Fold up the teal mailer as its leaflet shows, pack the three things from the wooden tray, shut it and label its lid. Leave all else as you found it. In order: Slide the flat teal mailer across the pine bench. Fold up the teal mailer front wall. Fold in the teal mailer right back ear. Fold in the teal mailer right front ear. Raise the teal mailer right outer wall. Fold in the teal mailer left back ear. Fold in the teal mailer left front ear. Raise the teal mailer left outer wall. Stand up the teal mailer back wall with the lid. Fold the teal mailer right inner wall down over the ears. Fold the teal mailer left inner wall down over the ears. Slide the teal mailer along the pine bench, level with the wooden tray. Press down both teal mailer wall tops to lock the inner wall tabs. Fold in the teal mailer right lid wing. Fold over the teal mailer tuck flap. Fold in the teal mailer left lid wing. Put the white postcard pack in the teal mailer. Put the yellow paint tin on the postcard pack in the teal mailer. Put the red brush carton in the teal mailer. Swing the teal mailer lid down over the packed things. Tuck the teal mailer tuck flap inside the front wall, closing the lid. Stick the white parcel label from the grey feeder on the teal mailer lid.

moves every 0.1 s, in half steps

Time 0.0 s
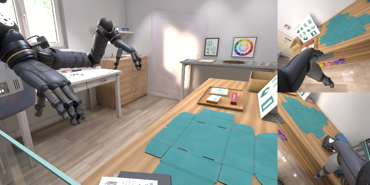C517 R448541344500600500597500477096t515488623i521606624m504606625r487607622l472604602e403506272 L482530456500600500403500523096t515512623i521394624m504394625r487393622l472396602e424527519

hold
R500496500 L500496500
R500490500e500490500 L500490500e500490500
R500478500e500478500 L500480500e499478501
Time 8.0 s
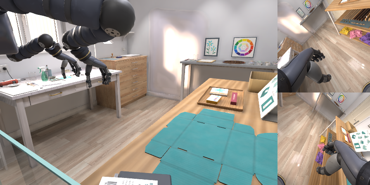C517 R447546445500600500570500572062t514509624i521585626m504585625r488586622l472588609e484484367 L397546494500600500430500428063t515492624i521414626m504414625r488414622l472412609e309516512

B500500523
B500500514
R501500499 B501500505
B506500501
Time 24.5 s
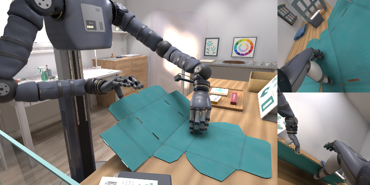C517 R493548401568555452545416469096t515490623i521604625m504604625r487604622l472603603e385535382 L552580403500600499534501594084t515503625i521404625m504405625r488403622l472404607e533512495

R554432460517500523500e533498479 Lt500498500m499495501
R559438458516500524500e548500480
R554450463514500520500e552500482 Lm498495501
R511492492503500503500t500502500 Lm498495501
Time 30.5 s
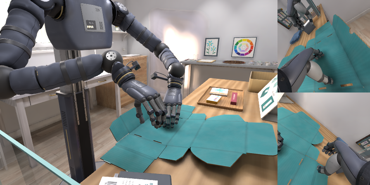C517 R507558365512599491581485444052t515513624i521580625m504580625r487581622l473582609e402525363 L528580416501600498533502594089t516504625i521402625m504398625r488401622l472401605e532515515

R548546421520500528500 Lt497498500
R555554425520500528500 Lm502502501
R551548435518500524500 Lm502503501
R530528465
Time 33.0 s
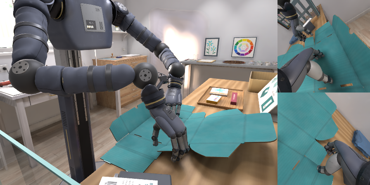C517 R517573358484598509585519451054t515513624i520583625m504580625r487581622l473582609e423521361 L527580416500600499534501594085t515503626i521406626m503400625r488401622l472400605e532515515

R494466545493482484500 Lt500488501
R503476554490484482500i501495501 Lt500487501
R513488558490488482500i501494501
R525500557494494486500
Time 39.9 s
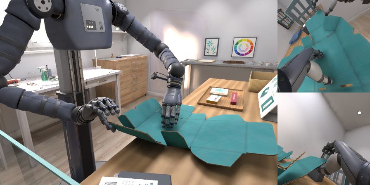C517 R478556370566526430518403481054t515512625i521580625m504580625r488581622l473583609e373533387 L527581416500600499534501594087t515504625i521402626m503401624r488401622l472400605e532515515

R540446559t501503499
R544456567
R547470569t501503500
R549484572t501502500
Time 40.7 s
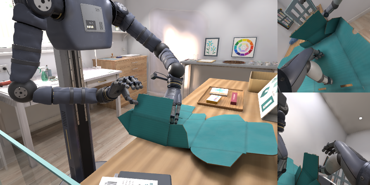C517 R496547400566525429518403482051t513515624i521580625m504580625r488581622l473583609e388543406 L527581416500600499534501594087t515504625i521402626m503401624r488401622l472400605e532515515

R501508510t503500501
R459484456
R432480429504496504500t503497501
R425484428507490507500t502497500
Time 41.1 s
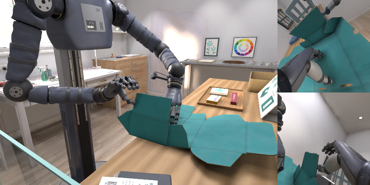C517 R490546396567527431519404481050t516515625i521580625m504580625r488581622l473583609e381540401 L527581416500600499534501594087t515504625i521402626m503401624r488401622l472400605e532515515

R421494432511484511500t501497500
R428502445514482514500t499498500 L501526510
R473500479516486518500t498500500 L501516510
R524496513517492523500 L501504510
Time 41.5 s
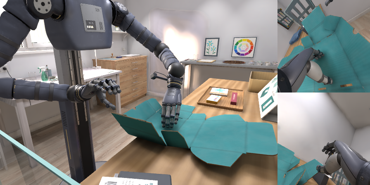C517 R476546386571541443532409474053t516513625i521580625m504580625r488581622l473583609e364528386 L527580416501600499534501594087t514503625i521402626m503401624r488401622l472400605e532515515

R551492531518494524500 L501494507t501500500
R552490535518494524500 L501482504t501499501i500501500
R547490535518492524500 L500472500t501502500i500500499
R541492533517492523500 L499472499
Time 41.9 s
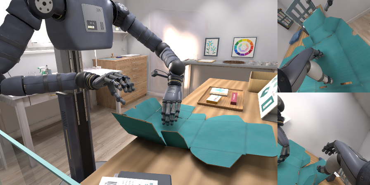C517 R487545393564561453550421464052t515513625i521580625m504580625r488581622l473583609e369533391 L527577417500600500534500594086t515503625i521403626m504402626r488401622l472400605e533514516

R527496518510496513500
R510498507503498506500 L501496499i500499500
R500502500
hold
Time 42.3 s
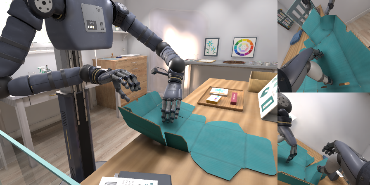C517 R490544396561567458556426462052t515513625i521580625m504580625r488581622l473583609e373535393 L527575417500600500534500594089t515505625i521401625m504402626r488401622l472400605e534513516

R500500500500500500500t500498500i500502500m500502500r500502500l500502500 Lt500499500i500502500m500501500r500501500l500499499
R508500500503494508500t500490500i500510500m500511500r500510500l500507500 L508494508500488500500t500491500i500511500m500509500r500510500l500505503
R523504500507484521500t500482500i499517500m500518500r500517500l500513498 L521490521500474500500t500489500i500512500m500511500r500512500
R531506500510478527500i499515500r500515500 L528488528500466500500t500490500i500512500m500511500r500512500l500506503
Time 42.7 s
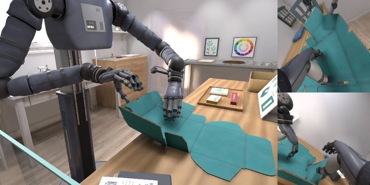C517 R492545396558573463563431464071t515504625i521590626m504590625r487591622l472590609e375535390 L529574419500600500525500597073t515498625i521411625m504409626r488410622l472404606e534513520

R534506500511478528500l500507497 L528486528500462500500t500491500i500505500m500511500r500505500l500511503
R533506501511478528500l500505498 L527486530500462500500t500492500i500505500m500505500r500505500l500510502
R533506501511476528500 L527484530500464500500t500498500i500504500m500504500r500504500l500508501
R531506500510476530500e559482438 L525486528500464500500t500498500l500503500
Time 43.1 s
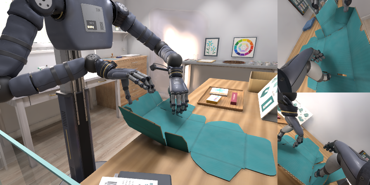C517 R499547396546586478581449471089t515495625i521599626m504598625r487599622l472599605e385534379 L535571425500600500497500600055t515489625i521418625m504418626r488417622l472415609e532513528

R533508501510478530500e564480442 L527486527501464499500t500500499i500501500r500502500
R533510501511478528500e565478449 L528486528501462499500t500491499i500504500m500503499
R533508501511478528500 L528486528500462500500t500498500i500501500m500501500
R533508501511478528500 L534488523501464501500i500499500
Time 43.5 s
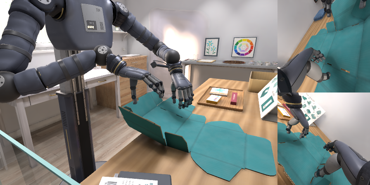C517 R506549397529595491594470483089t515495625i521599626m504598625r487599622l472599605e400529368 L541567431500600500469500595048t515484624i521422625m504421625r488419622l472417609e530513535

R533510501510476527500 L541494513501464501500i500498500
R525514503507474521500 L549500504503464503500
R516518501503470517500 L555504499506464503500
R508520500501466513500 L559504497506464503500
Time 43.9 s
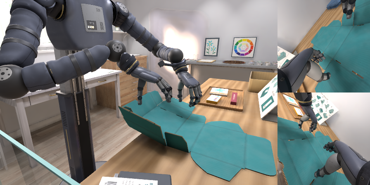C517 R511552398513599499599487502089t515495625i521599626m504598625r487599622l472599605e410524361 L552567433498600502445497583051t515486625i521420625m504420626r488419622l472417609e529515533

R506522500500464508500 L558504496504464501500
R504522501500464508500 L559504497504464501500
R504522501499464510500 L559504497504464501500
R506524500497464508500 L557504497503466503500
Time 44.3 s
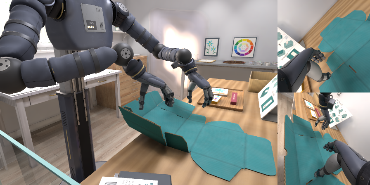C517 R512557398505600501596495529089t515495625i521599626m504598625r487599622l472599605e414519357 L565568432495600504424493565051t515486625i521420625m504420626r488419622l472417609e530517525

R506526500499464507500 L548504497503470503500
R507530499500464506500 L531500497503480500500
R508540497499464504500 L513500499
R508552497500464503500 L504500499500498500500
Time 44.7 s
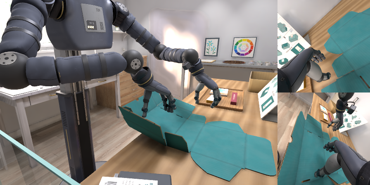C517 R513564397500600500584500554089t515495625i521599626m504598625r487599622l472599605e420516355 L572568432493600505415491552051t515486625i521420625m504420626r488419622l472417609e530517520

R510560496500466500500
R508566494500476500500 L500500500
R506566497499488499500
R499556499499494499500
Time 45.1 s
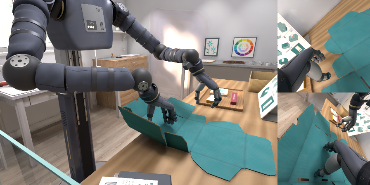C517 R515578397500600500573500568089t515495625i521599626m504598625r487599622l472599605e424518358 L572568432492600505415491552051t515486625i521420625m504420626r488419622l472417609e530517520

R497544500500498500500
R499528499
Rm499502501
Rt500502500m499503502
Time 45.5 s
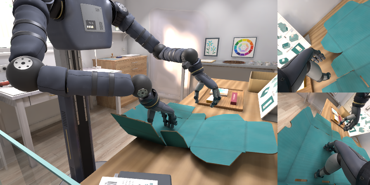C517 R516581397501600501573499569090t515493624i521598626m504596624r487599622l472599605e424519360 L572568432493600504415492552051t515486625i521420625m504420626r488419622l472417609e530517520

Rt500503500i501500500
Rt500504500m499505502
hold
R494526497t500505501m499506502 L504502499
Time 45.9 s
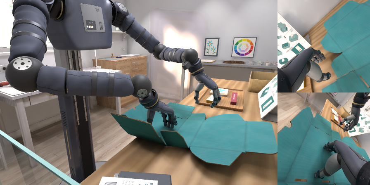C517 R516581397502600501572498569090t515493623i521598626m505596624r487599622l472599605e424519360 L572568432493600504415491552051t515486625i521420625m504420626r488419622l472417609e530517520

L507504499
Rm499506502
Rt500506502
Rm498507502
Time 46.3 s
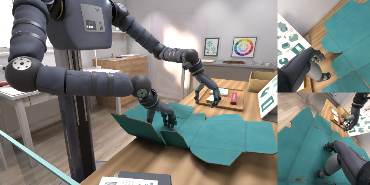C517 R515581397502600501572498569089t515494624i521598626m505597625r487599622l472599605e424519360 L572568432493600504415491552051t515486625i521420625m504420626r488419622l472417609e530517520

hold
Rt500506501m498508501 L504508496501500501500
L500526492506500508500
L497542489508500514500
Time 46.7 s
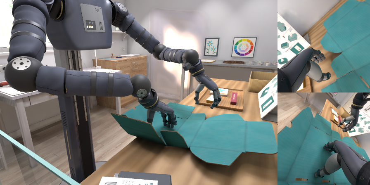C517 R515581397502600501572498569089t515494624i521598626m504597625r487599622l472599605e424519360 L572570432490599506415489552051t515486625i521420625m504420626r488419622l472417609e530517518

Rm498508501 L496550487510500516500
L492544489508500514500e500500472
Rm498509501 L479522499506500508500
Rt500506501 L467496507501502501500
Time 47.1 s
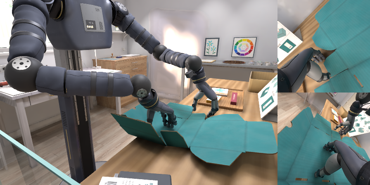C517 R515581397502600501572498569089t515495624i521598626m504597625r487599622l472599605e424519360 L568578430481597512417478551051t515486625i521420625m504420626r488419622l472417609e530518513

L465476510497506497500
L463464503494510494500
L460462494493516490500i501505500
Rm498510500 L458468483489518486500i501506500
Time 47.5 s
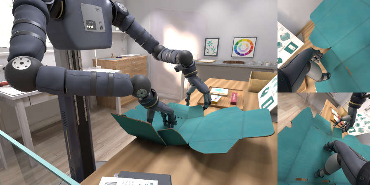C517 R515581397502600501572498569089t515494624i521598626m504597626r487599622l472599605e424519359 L560570431488599509419485557053t515486625i520415625m504420626r488419622l472417609e529518520

L455478472487514484500i501507500
L456490462487510484500
Rt501506501m498510500 L463504452492506489500i501507500
L472512446i501504500
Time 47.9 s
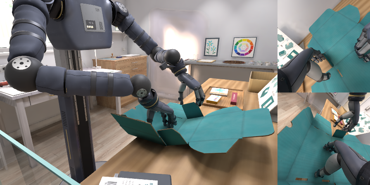C517 R515581397502600501572498569088t515495624i521598626m504598625r487599622l472599605e424519360 L551567424500600501423499564050t515486625i521422625m504420626r488419622l472417609e526521520

Rm498511500 L480524446499500499500i501502500
L483516460i501500500
L482472496i501498500e507496499
Rm498509500 L476434530499500499500i500497500e516484533
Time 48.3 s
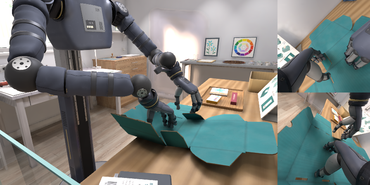C517 R515581396502600501572498569090t515495624i521598626m504600625r487599622l472599605e424519359 L545566417501600500423500564050t515486625i522423625m504420626r488419622l472417609e525524514

L467436555493498490500i500497500
Rm499506501 L457458568487494482500
Rm499504501 L449476576483494477500i499498500
Rm500502501 L445486581482492473500
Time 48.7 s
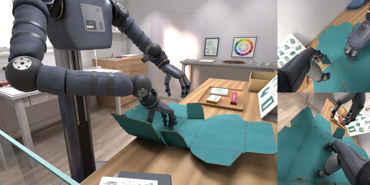C517 R515581397502600501573498569092t515495624i521598626m503604625r487599622l472599605e424519360 L536556431513599491422516561051t515486625i521420625m504420626r488419622l472417609e522523530

Rt500508501i499497500m501498500 L443490582480492472500e452502596
Rt500512502i499495501m501496501 L441490582479492470500e450494595
Rt500514502i500495501m501495501 L442490581479492470500
Rt500512502 L443494579480492472500
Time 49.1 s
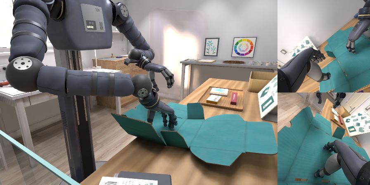C517 R516581397501600501573499569090t516494624i521596626m503603625r487599622l472599605e424519360 L524552448535591477425542551052t515486625i521420625m504420626r488419622l472417609e511523550

Rt500511501i500497500 L443506573482494473500
L449526562483494475500
Rt500510501 L460558540486498477500e460498528
Rt500508502i500499501 L480580517489500483500e475512503
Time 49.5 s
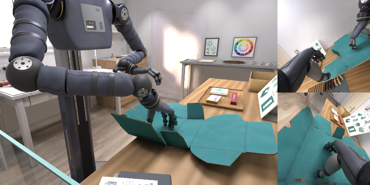C517 R516581397502600501573499569091t515494624i521596626m504603625r487599622l472599605e424519360 L513557461552579468433561541052t515486625i521420625m504420626r488419622l472417609e499521562

Rt500507501m500497501 L513580493494500489500e489520483
Rt500506501i500501500 L540564475497500494500
Rt500507502i500500499 L552528465
Rt500509502i500499500m501496501 L548496460500500500500
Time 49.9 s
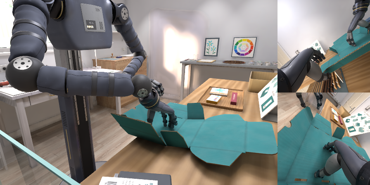C517 R516581397501600501573498569090t515494624i521596626m503602625r487599622l472599605e424519360 L519570457557574465437567539052t515486625i521420625m504420626r488419622l472417609e499525557

Rt500508502 L538472459
L527462453
Rt500510501i500499500 L516462445
Rt500514502i500497501m500495501 L501470439t501498499e504528453
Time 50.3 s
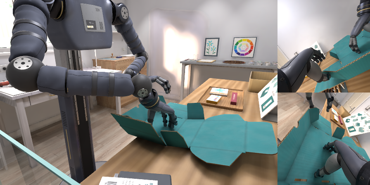C517 R516581397501600501573498569090t516494624i521595626m504602625r487599622l472599605e424519360 L525563448557574465437567539054t514489625i521420625m504420626r488419622l472417609e501528551

Rt500515502i500496501 L486484438t502497499e496534445
Rt500514502 L472498438e483536443
Ri500496500 L460510446t503497500
Rt500515502 L459508459
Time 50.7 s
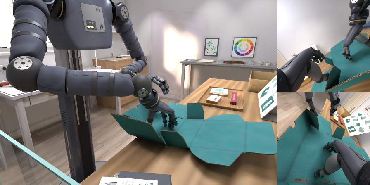C517 R516581397501600501573498569090t516494624i521595626m503602625r487599622l472599605e424519360 L519561435557574465437567539051t514486624i521420625m504420626r488419622l472417609e498535540

L476478484
Rt500513502 L493446504t502501500
Rt500512502i500497501 L501432516e511492511
Rt500511501i500498500m501495501 L501440513t501501501e514492509
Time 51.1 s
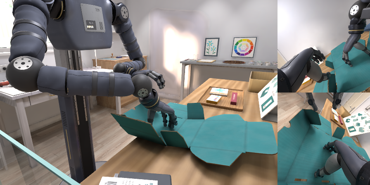C517 R516581397501600501573499569089t515495625i521595626m503602625r487599622l472599605e424519360 L515551435557574465437567539051t516486624i521420625m504420626r488419622l472417609e497536539

Rt500510501m501496501 L504468504t499501500
Rt500511501i500498500 L504492499t499501500
Rt500509502i500499501
Rt500507501m500497501
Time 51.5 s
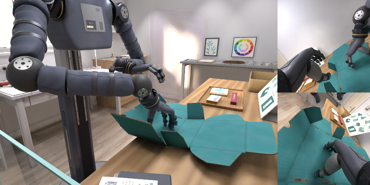C517 R516581397501600501573499569090t516494624i521595626m504602625r487599622l472599605e424519360 L515547436557574465437567539052t516487624i521420625m504420626r488419622l472417609e498535539

Rt500505501i500501500
Rt500507501i500500499
Rt500510502i500498500m501496501 L506508514497498497500
Rt500509502 L511520554493494487500
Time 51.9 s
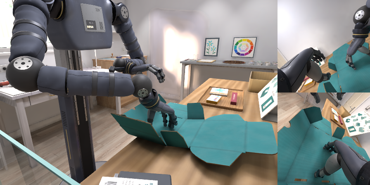C517 R516581397501600501573499569090t516494624i521595626m504602624r487599622l472599605e424519360 L515547437558573465437568538052t516487624i521420625m504420626r488419622l472417609e498535541

Rt500507501i500500501 L515532589490490479500
L518536603487490476500e500456579
Rt499509501i500499500 L520538596487490476500e501460561
Rt500511502i500497500m500495501 L523546582489488475500e494478537
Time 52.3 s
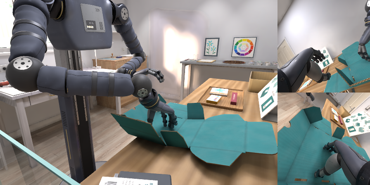C517 R516581397501600501573498569090t515495624i521595626m504602625r487599622l472599605e424519360 L519554458572559463448581527052t516487624i521420625m504420626r488419622l472417609e497526557

L525556565487486473500e486500508
Rt500511502i500498500 L530568547487484470500e480522483
Rt500510501i500499500m501496501 L532576533487482470500e476536462
L534578525490482473500
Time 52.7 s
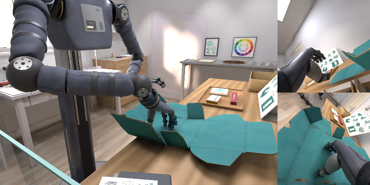C517 R516581397501600501573499569090t515494624i521595626m503602625r487599622l472599605e424519360 L525567470587538467465593513052t516487624i521420625m504420626r488419622l472417609e494529554

Rt500509501 L538576513493486479500
Rt500508501 L548566494496492487500
Rt500506501i500501500m500497501 L552542479500496494500
Rt500505501 L544500476
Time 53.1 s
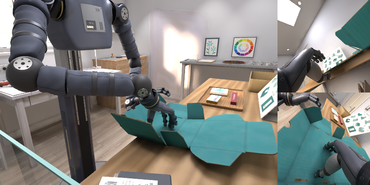C517 R516581397501600501573498569090t516494624i521595626m504602625r487599622l472599605e424519360 L534579470593525472476597507052t516487624i521420625m504420626r488419622l472417609e491537542

Rt499504501 L528460477
Ri500502500m500498501 L511432483
Rt499503501 L499420482
L489418475
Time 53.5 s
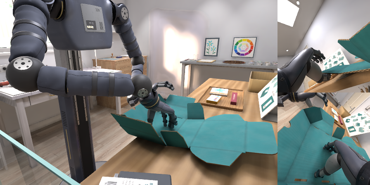C517 R516581397501600501573498569090t515494624i521595626m503602625r487599622l472599605e424519360 L537566466592526472475597508054t515488624i521420625m504420626r488419622l472417609e495533547

Rt500506501i500501500m501497501 L483424463t499498500
Rt500510501i500498500m501496501 L476432453e507502490
Rt500511502i500497500 L470440445t499497500
L465450436t500497501
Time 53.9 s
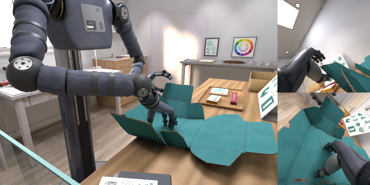C517 R516581397501600501573499569090t515494624i521596626m504602625r487599622l472599605e424519360 L531551457593526473475597508053t514488624i521420625m504420626r488419622l472417609e496533546

Rt500509501i500498500 L462462431t501497501
Ri500499500m500497501 L459476425
Rt500508501 L459490422t502497500
Rt500507501i500500501 L458504421
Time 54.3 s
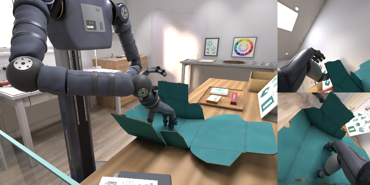C517 R516581397501600501573499569090t515494624i521596626m503602624r487599622l472599605e424519360 L522545442593526473475597508052t513487625i521420625m504420626r488419622l472417609e491540534

Rt500505501m501497501 L458516424t503498500e470524425
Ri500501500m501498501 L459528425e472520424
Rt500504501 L473524453
Rt500505501i500500499 L503500517
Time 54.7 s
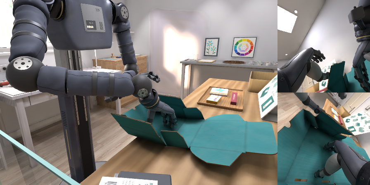C517 R516581397501600501573498569090t515494624i521596626m504602625r487599622l472599605e424519360 L513549428593525473476597508049t514484625i521420625m504420626r488419622l472417609e485544519

L528480571500502503500t503502499
Rt499504501i500501500 L534480596501506507500t502503499
Rt499503501 L528488599503512511500t501503499
Rm500498501 L521498600504516516500t501503500
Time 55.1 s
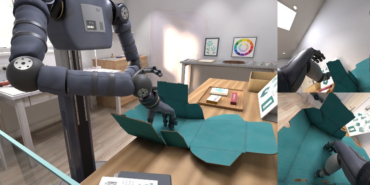C517 R516581397501600501573499569090t516494624i521596626m504602624r487599622l472599605e424519360 L518545446590530468471595510051t517486624i521420625m504420626r488419622l472417609e491538540

Rt500504501 L515502583506516514500t499501500
Rt500507501i500499500m500497501 L508502545503508508500
Rt500510501i500498500m500496501
hold
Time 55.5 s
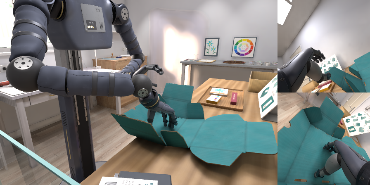C517 R516581397501600501573499569090t515494624i521596626m503602624r487599622l472599605e424519360 L520545458585537462465593514052t516487624i521420625m504420626r488419622l472417609e495529553

Rt500509501
Rt500507501i500499500m501497501
Rt500505501i500500501 L506502497501500501500t499497500i500502500m500503499r500503500l500502500
Rt500504501i500501500 L510498484508496511500t499489500i500511500m500511499r500511500l500511500
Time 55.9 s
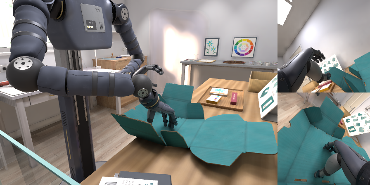C517 R516581397501600501573499569091t515494624i521596626m504602624r487599622l472599605e424519360 L520545457585538463465593515051t516486624i521420625m504420625r488420622l472417609e495529553

Rm500498501 L518494467516488521500t500492500i500504500m500502500r500506500l500507500e499516473
L523492458518484527500t500500501m500501500r500501500l500501500e496526459
L524490456520484531500t500498500i500505500m500504500r500504500l500504500e492530452
Rt500503501 L524492459520486531500t500497500i500505500m500505500e492530446
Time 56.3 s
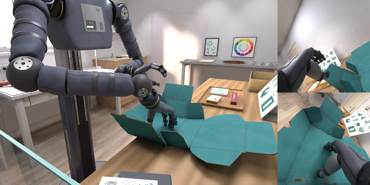C517 R516581397501600501573499569091t515494624i521596626m503602624r487599622l472599605e424519360 L524544451579557477447582521040t515481624i521426625m504426625r488426622l472424609e494534545

L526492460518488530500i500505500m500505500l500504500e496526442
L533496462518498530500m500501500l500502500
Rt500505501 L537500463517510528500t501484496i500509498m500504499
Rt500507501i500499500m501497501 L541504468517518528500t500501500i500501500m501500500
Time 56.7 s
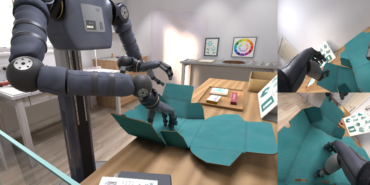C517 R516581397501600501573499569090t515494624i521596626m503602624r487599622l472599605e424519360 L529544443565575488430565531027t515474624i521432625m504431625r488431622l472429609e496538535

L542504469516520530500t501490498i500506499m500504499
L542506469516522530500t499506502i500496501m500499501
Rt500506501 L542506469514522528500e554476486
Rt500505501i500501500 L544506468514520528500e557474483
